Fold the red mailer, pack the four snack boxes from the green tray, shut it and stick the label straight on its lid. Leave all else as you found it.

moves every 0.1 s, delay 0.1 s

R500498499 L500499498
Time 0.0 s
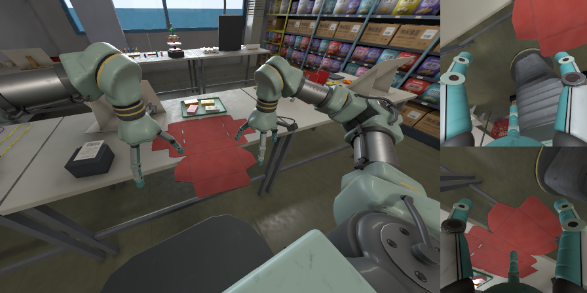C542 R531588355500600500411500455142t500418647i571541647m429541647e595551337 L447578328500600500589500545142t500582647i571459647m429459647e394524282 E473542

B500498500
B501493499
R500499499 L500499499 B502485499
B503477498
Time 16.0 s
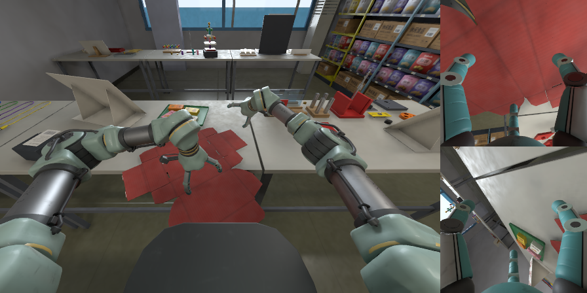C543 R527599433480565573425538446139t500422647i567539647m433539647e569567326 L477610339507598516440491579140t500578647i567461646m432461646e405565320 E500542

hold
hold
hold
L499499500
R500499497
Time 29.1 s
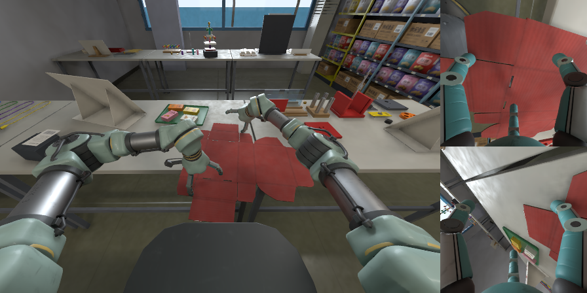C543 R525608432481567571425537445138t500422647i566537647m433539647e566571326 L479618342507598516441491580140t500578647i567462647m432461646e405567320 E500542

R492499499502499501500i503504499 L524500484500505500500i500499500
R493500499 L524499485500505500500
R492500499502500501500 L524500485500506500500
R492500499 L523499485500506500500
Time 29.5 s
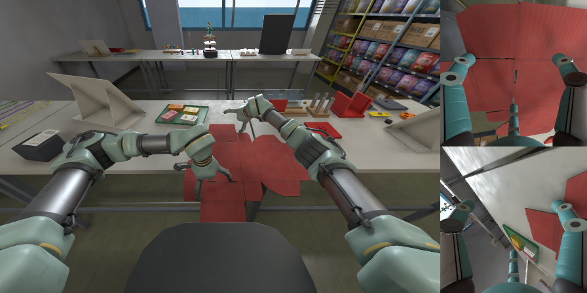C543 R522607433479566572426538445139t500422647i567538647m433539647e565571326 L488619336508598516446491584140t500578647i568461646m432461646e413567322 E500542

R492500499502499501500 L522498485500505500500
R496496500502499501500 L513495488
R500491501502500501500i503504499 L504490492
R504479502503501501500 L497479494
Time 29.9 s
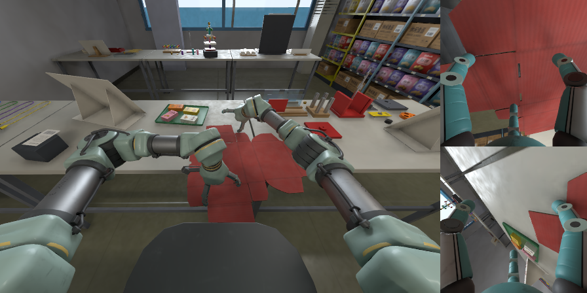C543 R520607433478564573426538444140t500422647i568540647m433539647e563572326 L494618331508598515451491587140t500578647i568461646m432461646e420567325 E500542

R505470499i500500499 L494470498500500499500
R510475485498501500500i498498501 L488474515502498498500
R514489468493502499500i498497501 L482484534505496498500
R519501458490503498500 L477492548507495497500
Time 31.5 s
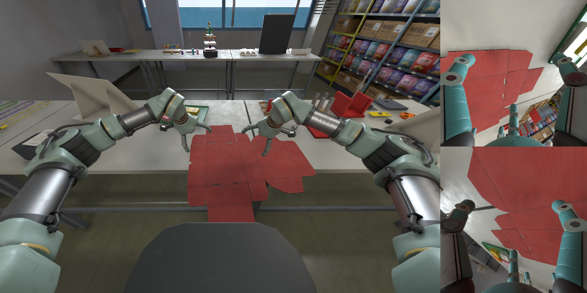C543 R543605383491589544422522441140t500422647i568539647m433539647e602563313 L465604392514588546432475568140t500578647i567461647m432461646e404563319 E500542

R518504456489502498500 L475495551509494498500
R518504456489502498500 L475494552508494497500
R519504456489502498500 L476494552508494497500
R519505456489503498500 L476494552509495497500
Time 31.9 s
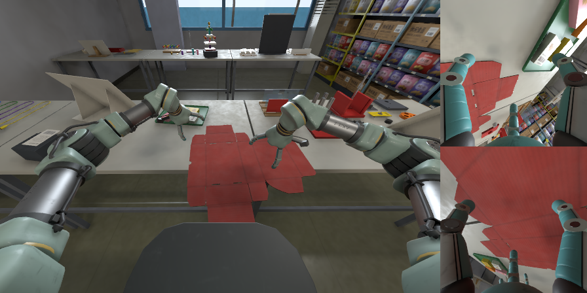C543 R550607367495594532421516441140t500422647i568539647m433539647e609561308 L455603412513582555426471561140t500578647i567461647m432461646e408564321 E500542

R517504458489502498500 L478494548509495497500
R511502471492501498500 L485495532
R505500486 L493497515503498499500
hold
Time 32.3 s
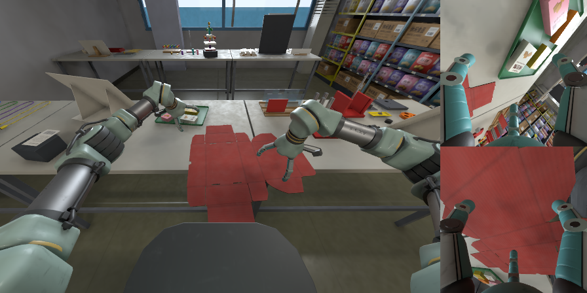C543 R556609354497598522420511441140t500422647i568539647m433539647e615560302 L448601428513577562422468555140t500578647i567461647m432461646e416564324 E500542

hold
hold
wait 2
L500498497
hold
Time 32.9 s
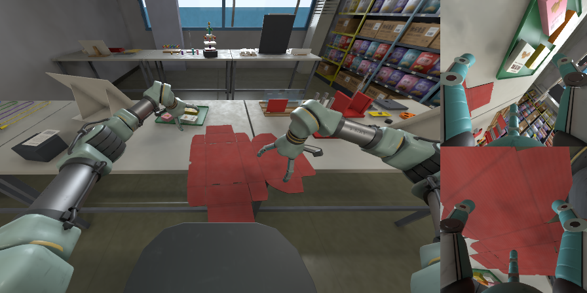C543 R556609353498598521420511441140t500422647i568539647m433539647e615559302 L448601428512577563422468554140t500578647i567461647m432461646e418564324 E500542

hold
hold
B500499500
B502491500
L500498498 B505477500
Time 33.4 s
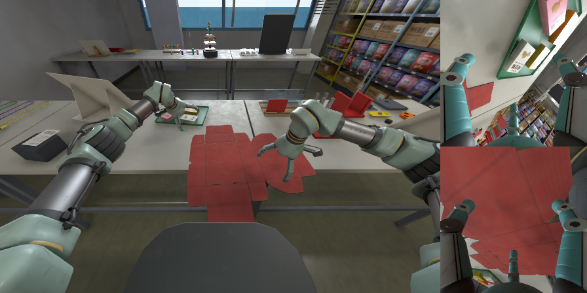C543 R556609353498598521420511441140t500422647i568539647m433539647e615559302 L448601428512577563422468554140t500578647i567461647m432461646e417564324 E500542

B508462501
B511451501
B512447501
B511450500
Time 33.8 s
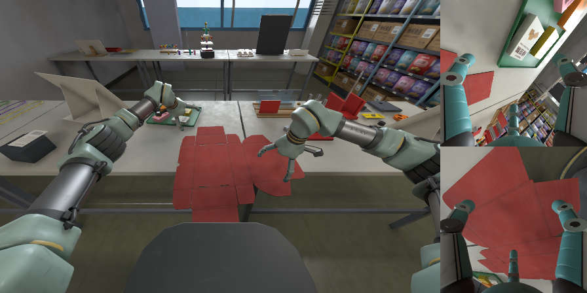C543 R557609354498598521420511441140t500422647i568539647m433539647e613560302 L449601428512577563422468554140t500578647i567461647m432461646e416564324 E500543

B508460500
B505474501
R494496497
hold
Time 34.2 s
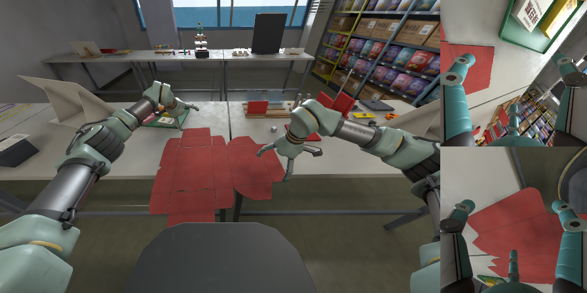C543 R554610353497598521420510441140t500422647i568539647m433539647e612559302 L447601428512577563422468554140t500578647i567461647m432461646e414564324 E500542

hold
hold
hold
hold
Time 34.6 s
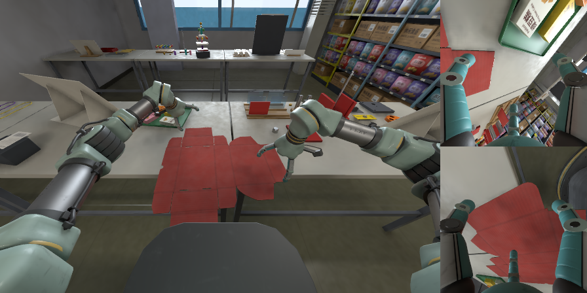C543 R556609353498598521420511441140t500422647i568539647m433539647e616559302 L449601428513577563422468554140t500578647i567461647m432461646e418564324 E500542

hold
hold
hold
R497506499 L499507498
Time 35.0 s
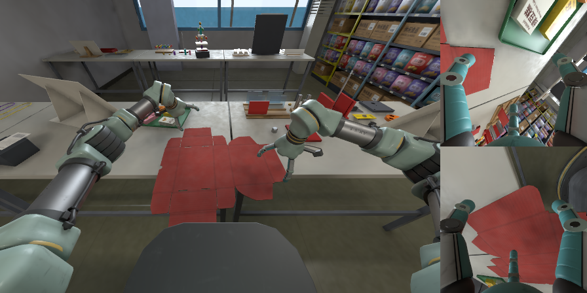C543 R556609353498598521420511441140t500422647i568539647m433539647e615560302 L448601428512577563422468554140t500578647i567461647m432461646e417564324 E500542

R496514500500499500500 L500514498499500500500
R496518500 L501519498
R496516501500498500500 L501516497499500501500
R496512501 L501514496
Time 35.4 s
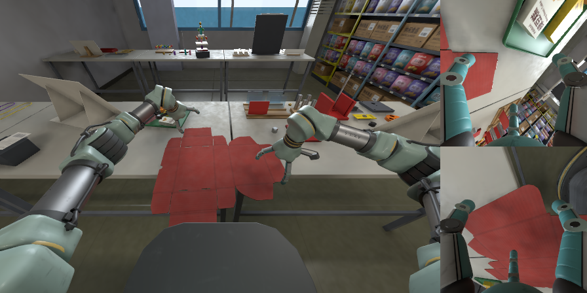C543 R555614354497598521420510440140t500422647i568539647m433539647e615562302 L448606428512577562422469554140t500578647i567461647m432461646e418566324 E500542

R497510501501499500500 L502510496
R496506501 L503506496499500500500
R496502504501499500500 L503506496498500500500
R499498512503500500500 L497506493496499500500i502498499
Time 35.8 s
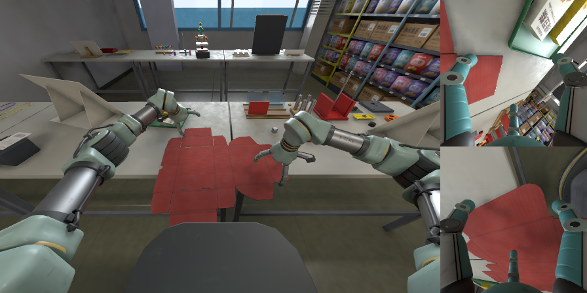C543 R554618355497598522421511439140t500422647i568539647m433539647e614565303 L449609427511578561423468555138t500578647i565464647m432461646e418567325 E500542

R503496521504500500500 L489507490495498500500i503495499
R506495526506501501500 L482506487494498500500i506494498
R506495528506501501500i499500500 L479506486493498501500i510493497
R507495528506501501500 L479506486493497501500i513493496
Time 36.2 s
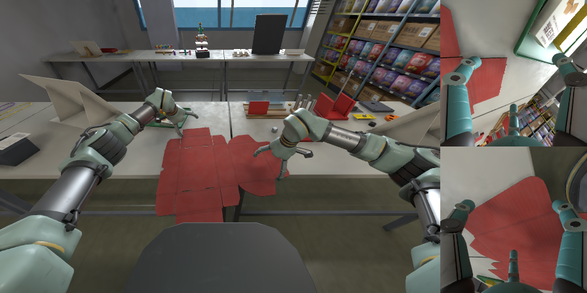C543 R555617362497596526421513440140t500422647i568539647m433539647e613565304 L446611424510582556422472556134t500578647i559465649m432461646e417566324 E500542

R506495528506501500500 L479507485493497501500i514493495
R507495528506501500500 L479507481493497501500i515493495
R507496530507501500500i495496502 L479508477493498501500i516494495
R508495532508501501500i488489506 L479508472493498502500i516494494
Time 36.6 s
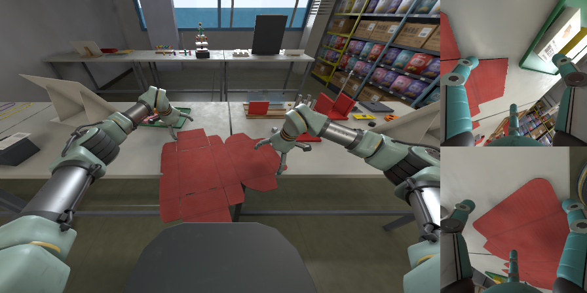C543 R557616372496595532420516442142t500422647i579550640m433539647e611565306 L439612419507587549420476555139t500578647i564460647m432461646e413565324 E500542

R507495534507500501500i483485509 L480507468493498501500i508498497
R504498537505500500500i488490505 L483506464494497501500
R501500544504500500500 L486505462i505499498
R499500548 L490504460
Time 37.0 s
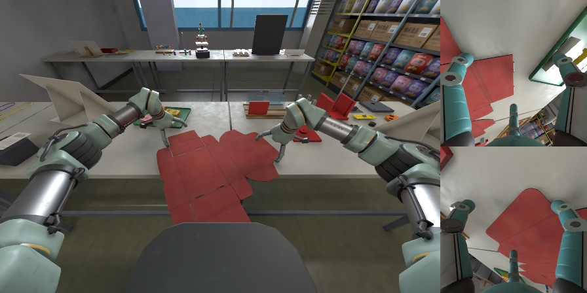C543 R560614385496593538419519444138t500422647i565537647m433539647e608565308 L432613407504591541419479555142t500578647i570460646m432461646e403565319 E500542

R499500550503499500500 L493503459499499500500i504499499
R496499550505499500500i497498501 L497503459i504499499
R493498549507498500500i499499501 L500503459499499500500i504498499
R490497548509498501500i500500501 L503504460499500500500i503498498
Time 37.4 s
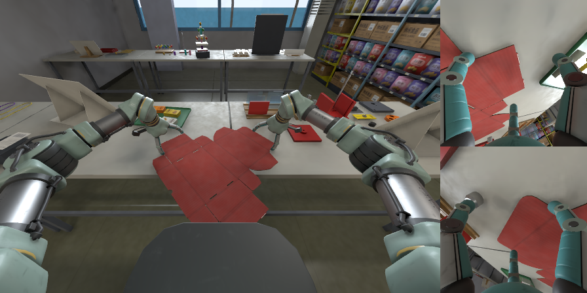C543 R559614403495591540420520444136t500422647i563535648m433539647e596565316 L431614394504592540418480554141t500578647i569462647m432461646e391566312 E500542

R487496547510498501500i501501500 L505504460498500500500i503497498
R484495544514498502500i500501500 L508505460497501500500
R480494540518498503500i500501500 L510505461496501500500
R478492535521498503500i500501500 L513506462494501500500
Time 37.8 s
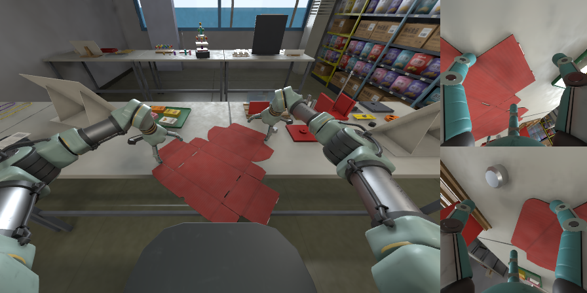C543 R554612421492586551421526444138t500422647i566537648m433539647e582564323 L433614380504593537419481555140t500578647i567463647m432461646e384566306 E500542

R476492533523497504500i500501500 L516506463493502501500i505495498
R473493530524497504500i500502500 L516506467494502501500
R470494526524496505500i501502499 L515505470495502501500i504495498
R467495522523496505500 L515505475496502500500
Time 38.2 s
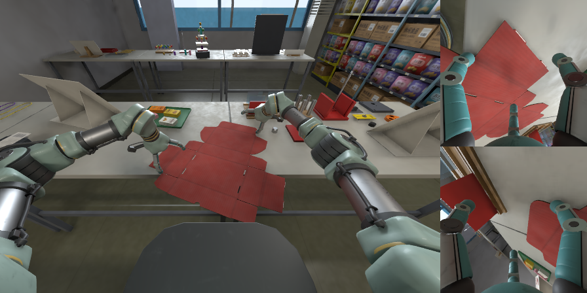C543 R545608433487569571422537449138t500422647i565537648m433539647e576569324 L438616367503596529420485558141t500578647i569461646m432461646e382565305 E500542

R466495519523496505500i502503499 L515503478497502500500i501497499
R468496515521497505500i503504499 L515501481497503500500i499499500
R470497510519497505500i504504499 L515500481497503501500i498500501
R471498508518497505500 L515500481496503501500i497501501
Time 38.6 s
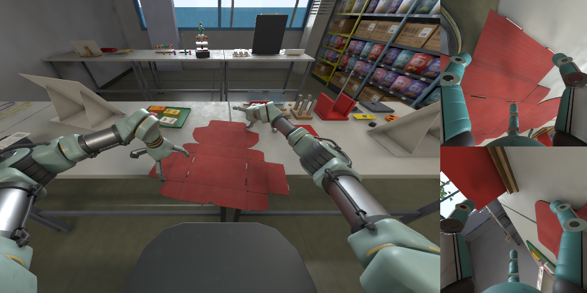C543 R534606441480548585422545456138t500422647i565537648m433539647e570577324 L443618359504597525422487561142t500578647i571458645m432461646e383566305 E500542

R473498506517497505500i504504498 L514500482i497501502
R481497504512498504500 L509498487497501500500i497501502
R492494502i504504498 L503495492i497502501
R500492501i504505498 L498492495i497502501
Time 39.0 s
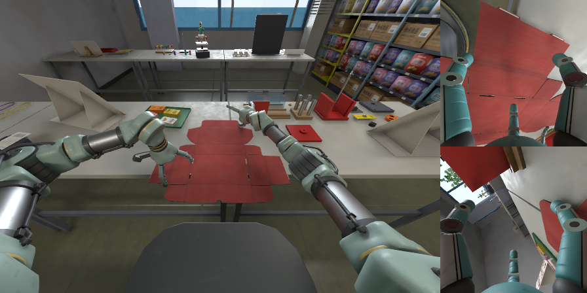C543 R525604444475531592421548462139t500422647i567539647m433539647e564584323 L447618354503598521423489563142t500578647i569459646m432461646e384566306 E500542

R502491501i503503498 L497491496500499500500
R502493499i500499500 Li500501500
R501495498i498497501
hold
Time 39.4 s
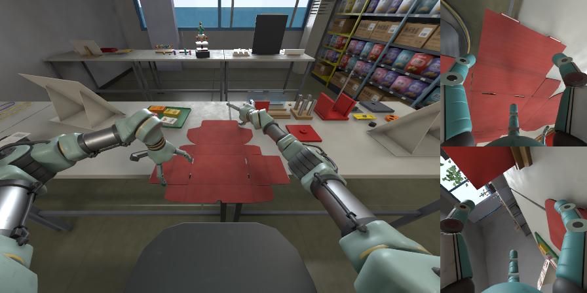C543 R526602445475530592421548462141t500422647i569541646m433539647e563582323 L446616353503598521423489563140t500578647i567461647m432461646e384565306 E500542

hold
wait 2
R501498496 L501498500
hold
R502498496
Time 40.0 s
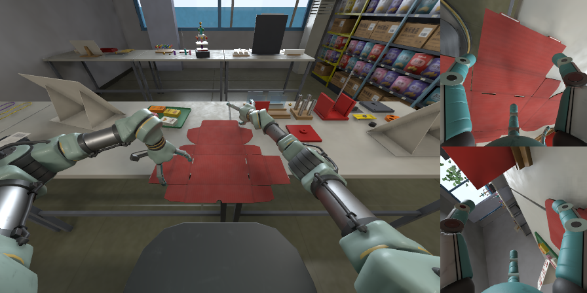C543 R526602445475530592421548462140t500422647i568539646m433539647e563582323 L446616353503598521423489563140t500578647i567461647m432461646e384565306 E500542

L501499499
hold
hold
R501487489500499500500t500506500i494496500m505497500 L500490499t500493500i495503500m506504500
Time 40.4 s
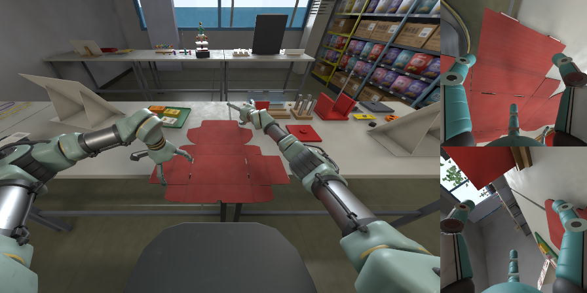C543 R526602444475530592421548462140t500422647i568539646m433539647e564583323 L446616353503598521423489563140t500578647i567461647m432461646e384564306 E500542

R502478478499497501500t500512500i489494500m509494500 L500482498499500500500t500488500i490506500m511506500
R502481461498493501500i490494500m509495500 L504480499499503501500t500489500i490506500m511506500
R501493447498490501500t500508500i490494500m509495500e553514479 L511486500499506501500t500493500i491505500m510506500
R500503439497489501500t500505500i490494500m509495500e554515474 L518494502499509502500t500495500i491505500m511506500
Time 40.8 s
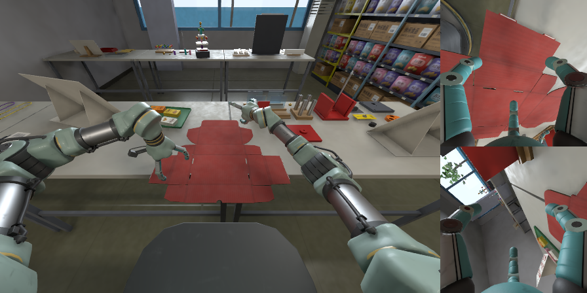C543 R527597436470531590422547458117t500433647i557533647m442533647e573584320 L447611353503598520424490564116t500566647i557467647m443467647e384562306 E500542

R500506437497488501500t500505500i490494500m509495500e550513473 L522498504499511502500t500496500i490505500m511506500
R499506437497488502500t500506499i490494500m509495499e546510472 L524501505499512502500t500494500i491505500m511506500
R499506437497488502500t500507499i490494500m509495499 L525501505498513502500t500492500i490506500m511506500
R499505437497488501500t500508500i490494500m510494500 L525502505498513502500t500491500i490506500m509505500
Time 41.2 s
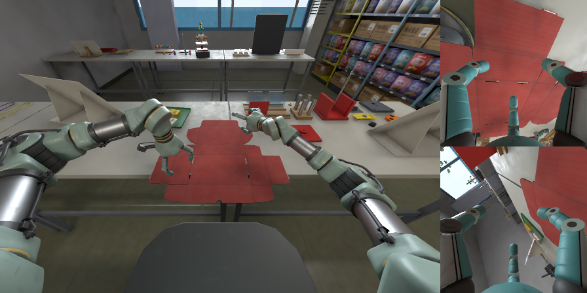C543 R526599413458534584428544446093t500441647i545526647m453527647e592590310 L454611355504598518434489574093t500559647i546473647m457475647e389560311 E500542

R499505437497487501500t500509500i495497500m511494500 L525501505498513502500t500491500i496503500m504503500
R499506438497487501500t500509500i496498500m504497500e535499472 L524502505499513502500t500492500i496503500m503502500
R499506438497488502500t500508500i496498500m504497500e533497472 L524501505499513502500t500492500i497502500m501501500
R499505438497488502500t500501500i498499500m502499500 L524501505499513502500t500497499i493504499m506503499
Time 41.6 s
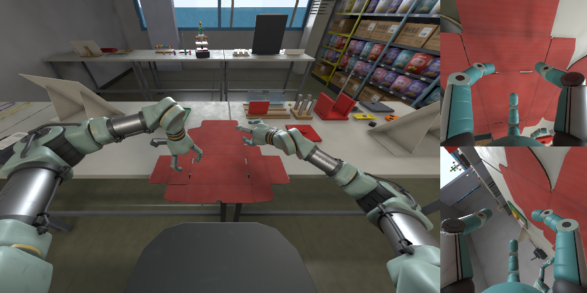C543 R525601391445536576437541435073t500452646i537521647m463521647e606592300 L463612357504599515448489584074t500548647i539478647m463479647e397559316 E500542

R499505438496488502500t500508499i487493497m514492497 L524501505499513502500t500486497i480511494m519511495
R498505438497488501500t500503500i499499500m501499500 L524502505499513502500t500496499i495502499m504502499
R498505439497488501500t500505500e525491472 L524502505499513502500t500499500i506496501m494496501
R498505439497488501500i505503501m495503501 L524501504499513502500t500504501
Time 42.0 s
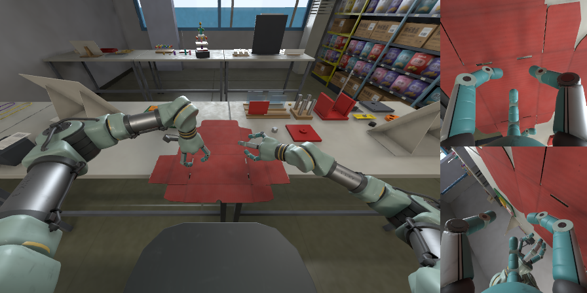C543 R525603368435538566446538425060t500458646i531518646m469518646e617590288 L472612359503599512462490592052t500539645i527484645m473484645e406558321 E500542

R499505439497488501500 L524501504499513502500t500502501
R498505438497488502500 L524501505499513502500
R498505438497488502500e520486473 L524502505498512502500
R498505439497488501500 L523502505498512502500
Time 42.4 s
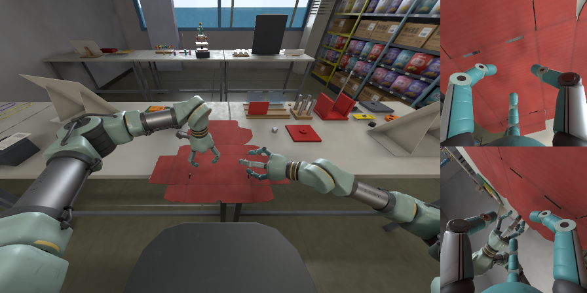C543 R524606346425539554457534416064t500460646i535520646m466520646e626587277 L481614361502599510479491597068t500542647i536479646m464479646e415557325 E500542

R498505439497488501500 L523502505499513502500
R497505439497488501500 L523501505499513502500
R497505442497488501500 L522501504499512502500
R498503459498492501500 L515500502499508502500
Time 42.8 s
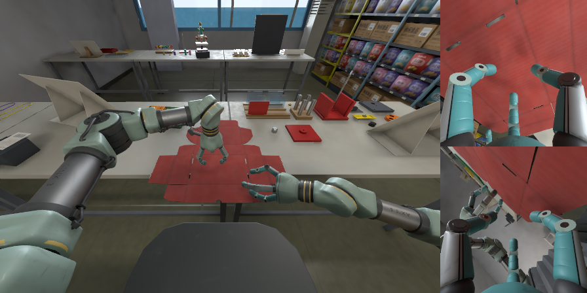C543 R524608324418539541469530410064t500460646i535520646m466520646e633582267 L490615363501600507495493600068t500542647i536479646m464479646e425556327 E500542

hold
hold
hold
L499499499
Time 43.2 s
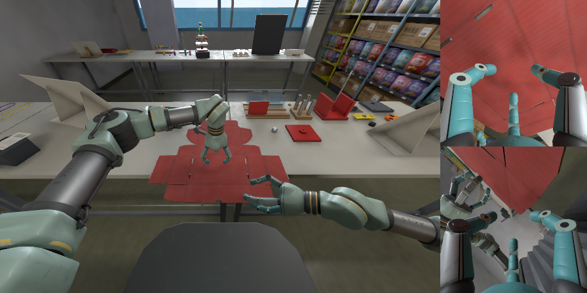C543 R523609317415539536474529408064t500460646i535520646m466520646e635579263 L493615364499600507500493600068t500542647i536479646m464479646e430555328 E500542

hold
hold
R498499499
R497499500 L498499499
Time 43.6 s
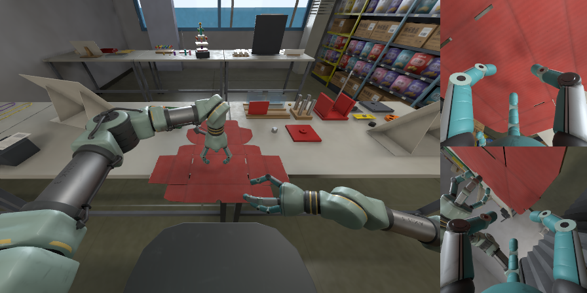C543 R523609317415539536474529408064t500460646i535520646m466520646e635579263 L493615364499600507500493600068t500542647i536479646m464479646e430555328 E500542

hold
R498499500
hold
hold
hold
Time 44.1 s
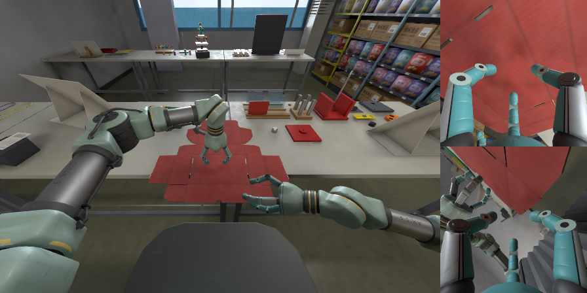C543 R523609317415539536474529408064t500460646i535520646m466520646e634580263 L493615364499600507500493600068t500542647i536479646m464479646e430555328 E500542

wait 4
R492507498 L499505496
R485515497e490520509 L499511494
R480521496 L499515493500501499500
R480520497 L499513495
R485515503 L499511496
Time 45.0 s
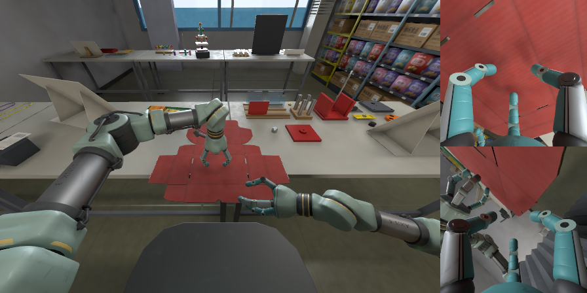C543 R519613316415539536474529408064t500460646i535520646m466520646e632585265 L493618362500600507500493600068t500542647i536479646m464479646e429557328 E500542

R491508511 L499510497
R496503517 L499512498
R498498520499500499500 L499515499m499499501
R498488517496499497500
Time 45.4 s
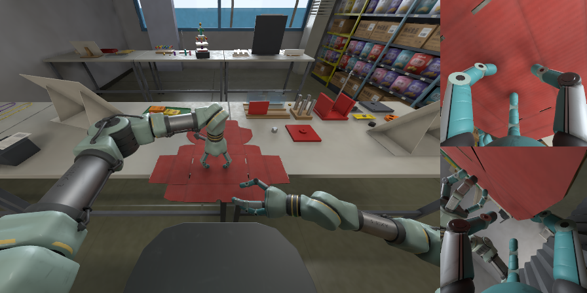C542 R515618320415539536474529408064t500460646i535520646m466520646e628591269 L493620362500600507500493600067t500542647i537480645m464480645e429559328 E500542

R496476512493497494500 L498515499i499498502
R495469512492494490500e495468537 Li499498503m498498502
R494467514493491488500i497497500e491464542 Li498498503m498498503
R494469520495493486500i493495499e486465544 Lm498497503
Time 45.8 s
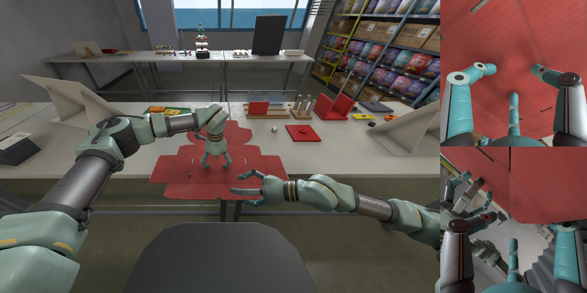C542 R514612325417547531478524405068t500460646i540524647m466520646e627585279 L493621363501600506501494600067t500542647i537480645m465480645e429559329 E500543

R494473524496496486500i492493499e483471541 L498515499i498497504m498497503
R496480526498499490500i490492498e483478532 Lm497497503
R497486526i490490498
R499491526i489489498 Lm497497502
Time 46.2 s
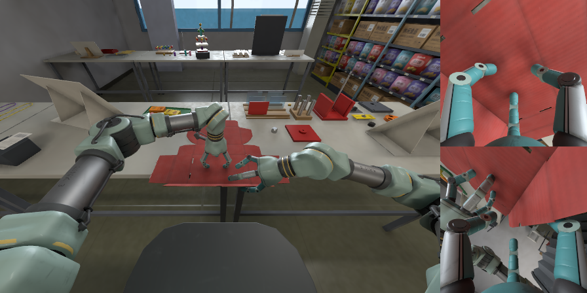C542 R513603332424561522488520403069t500460646i540526647m466520646e622574293 L493620363500600506500494600067t500542647i537480646m464480646e429559329 E500543

R499495526i489488498
R499498526i490488498 L499516499502500500500
R499501526i491488498 Li499497503
R500504523 Lm496497502
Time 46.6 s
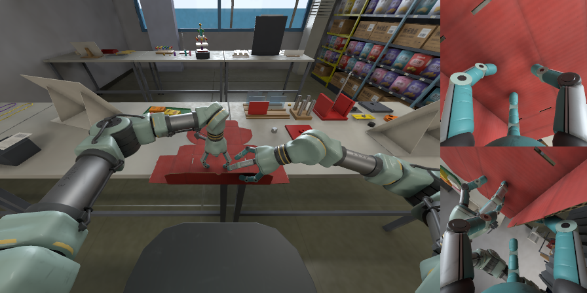C542 R513602341424562522488520403064t500460646i534522646m466520646e619573297 L493620363500600506501494600067t500542647i536480647m465480647e429559329 E500542

R500506520501500500500 Li499497502m496497502
R500508517i498491499
R500508513i501492499
R499501498i503493500 Li499497502m495497502
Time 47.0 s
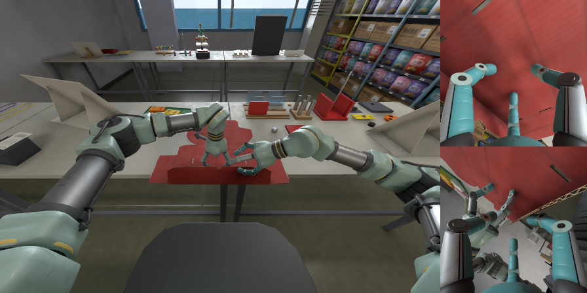C542 R513603348424562522488520403059t500460646i527518645m466520646e617574299 L493620363500600506501494600068t500542647i536479647m465479647e430559329 E500542

R500492482i504494500
R500490469i505496500
R500494464i506498501
R500503463500500501500i507500501
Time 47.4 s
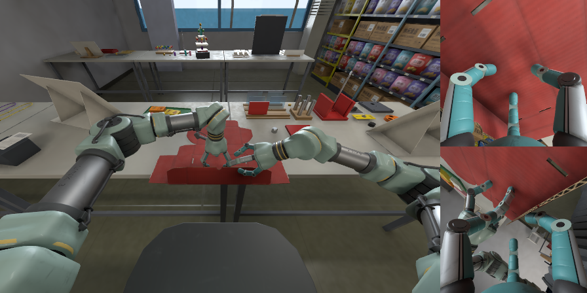C542 R513602343424562522488521403059t500460646i529514645m466520646e618573297 L493620363500600506501494600068t500542647i536479647m464479647e430559329 E500542

R501505465t500504500i497499501m503498500 L498515498
R509492474t500511500i489498500m510494500 L498511498m494497502
R518474484t500511500i489499500m510494500 L499506498
R529466495t500511500i494500500m509495500 L499500498
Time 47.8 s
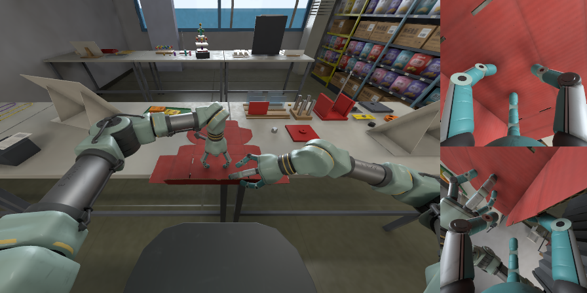C542 R514602331424561522488520403053t500464646i529513646m469518646e623574291 L493620363500600506501494600068t500542647i536479647m464479647e430559329 E500542

R536469501t500507498i490495497m509495497e522474474 L499496497502499500500t500504500i504496501m491495501
R543476506t500518493i476486488m523487489e521478470 L498494496501494500500t500506500i507494500m488494500
R544481510t500500501i500501500m501500500e519484470 L496493495501488499500i508495499m490495499
R536489512500500501500i509505504m493504504e511492479 L495494495500485499500i504500499m499499499
